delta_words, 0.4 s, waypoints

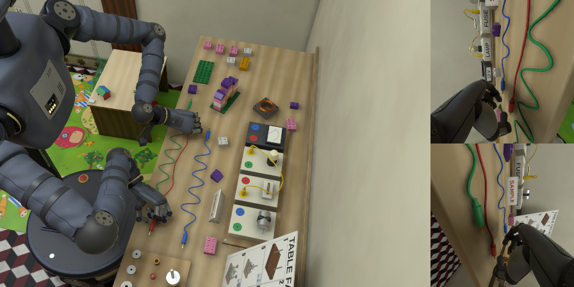R -150 1080 472, -4 67 -74, 100 0 -5, 13, tips 17 27 106, 18 67 108, 6 43 74, -10 41 66, -22 39 60. L -44 1078 865, 34 67 66, -89 0 46, 13, tips 17 -27 106, 17 -67 108, 7 -43 74, -10 -41 66, -21 -39 59. Base. Camera 1104, 3 81 59, 100 -4 0

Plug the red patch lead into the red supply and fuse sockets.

R down 23 tipaway 0 close 1t500501500m500500500r500500500l500500500 L down 23 tipaway 0 close 1t500500500i500501500m500500499r500500500l500500500 B500500500
